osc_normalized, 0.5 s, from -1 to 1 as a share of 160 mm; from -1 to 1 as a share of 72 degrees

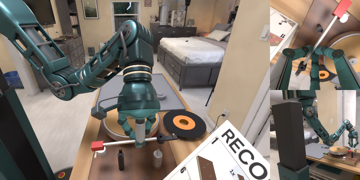R 469 -233 144, 0 1 -100, -1 100 1, 4, tips 0 -15 152, 7 4 150, -6 4 151. Base. Camera 445 -495 423, 6 88 -47, 100 -7 -1

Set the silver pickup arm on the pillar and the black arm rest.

[-0.026, -0.037, -0.024, 0.001, 0.004, -0.004, 1.00, 0.000, 0.000, 0.000, 0.007, -0.006, 0.002, 0.000, 0.000, 0.000, 0.000, 0.000, 0.000]
